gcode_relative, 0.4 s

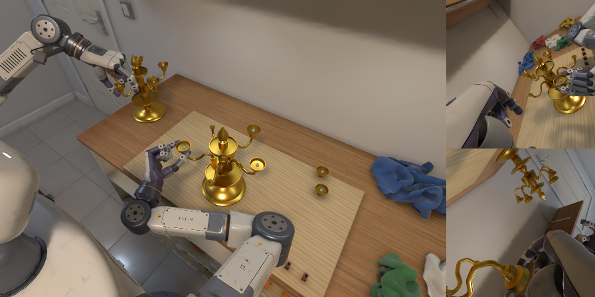R 444 98 1078, 95 -24 22, 25 97 -4, 24, tips 15 20 124, 15 72 126, 6 45 63, -10 43 56, -22 42 51. L 452 302 1194, 13 -27 -95, -43 85 -30, 33, tips 15 -14 125, 15 -80 126, 6 -44 74, -10 -40 65, -21 -39 60. Base. Camera 131 -288 1603, 54 40 -74, 59 -81 -1

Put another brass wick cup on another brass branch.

T1 G91 G1 X0.0 Y0.0 Z0.0 A0.0 B0.0 C0.0 S35.4
T1 M100 (thumb) -0.6 -13.9 1.1
T1 M100 (index) -0.8 15.7 1.3
T1 M100 (middle) 0.0 -1.0 3.6
T1 M100 (ring) 0.2 -1.4 2.6
